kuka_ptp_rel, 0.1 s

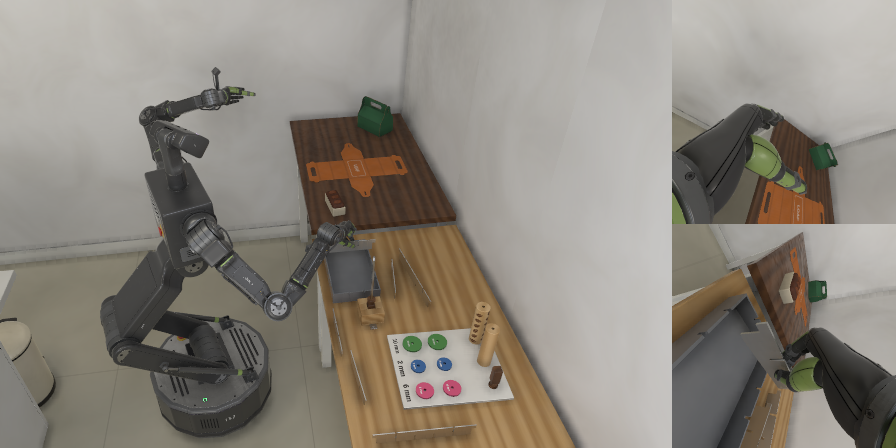R joints 33 39 -14 105 60 -71 -58, 563 -244 118, 59 -12 -80, 29 95 7, 0, tips 15 40 124, 24 52 126, 7 53 125, -10 43 56, -22 42 51. L joints 6 101 30 124 -128 91 -21, 440 473 452, 97 3 -24, 9 -97 24, 96, tips 15 12 123, 21 -106 124, 4 -106 125, -13 -107 122, -28 -104 102. Torso joints 342. Base. Camera -196 -1592 1441, 36 70 -62, 89 -45 1

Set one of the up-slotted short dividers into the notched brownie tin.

R: PTP_REL {A1 -1.69, A2 -0.55, A3 1.09, A4 0.11, A5 -0.41, A6 0.30, A7 -1.10}
L: PTP_REL {A1 0.01, A2 -0.22, A3 -0.09, A4 0.17, A5 -0.20, A6 0.07, A7 0.03}
SET_torso({t1 1.3})
